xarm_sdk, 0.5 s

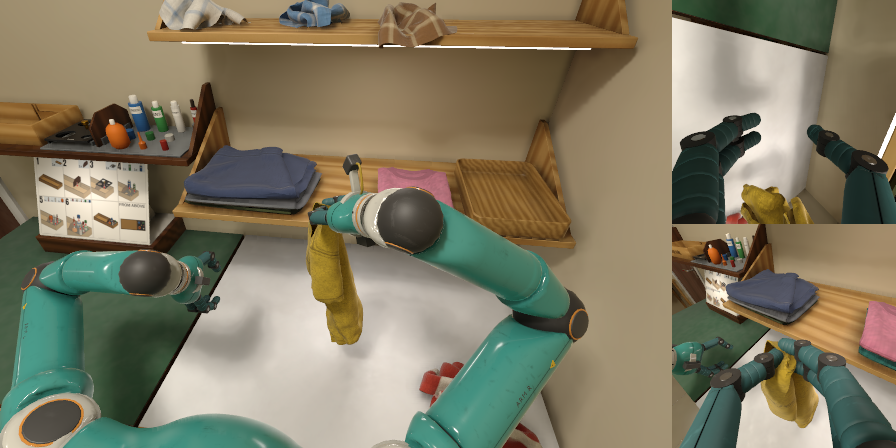R 431 -97 1266, 72 51 -47, 57 -82 -2, 0, tips 0 -7 145, 12 2 147, -12 9 145. L 434 169 1042, 64 -1 -77, 77 0 64, 51, tips 0 35 146, 12 -33 146, -12 -33 147. Base. Camera -51 -179 1601, 79 11 -60, 14 -99 -1
right.set_servo_cartesian([430.9, -96.7, 1265.7, -178.1, -61.8, 33.3])
right.set_gripper_position(0)
right.move_thumb(0.0, -7.2, 144.6)
right.move_index(11.5, 1.8, 147.0)
right.move_middle(-11.5, 8.9, 144.6)
left.set_servo_cartesian([434.2, 169.0, 1041.9, 140.6, 0.3, 89.8])
left.set_gripper_position(343)
left.move_thumb(0.0, 34.5, 145.6)
left.move_index(11.5, -33.4, 146.3)
left.move_middle(-11.5, -33.5, 146.8)
base.move(0.0, 0.0, 0.0)

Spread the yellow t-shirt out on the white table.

right.set_servo_cartesian([427.7, -100.4, 1335.0, -178.6, -65.6, 33.7])
right.move_thumb(0.0, 17.6, 128.7)
right.move_index(11.5, -21.1, 133.2)
right.move_middle(-11.5, -7.7, 136.0)
left.set_gripper_position(342)
left.move_thumb(0.0, 34.6, 145.6)
left.move_index(11.5, -33.8, 146.4)
left.move_middle(-11.5, -33.3, 146.8)
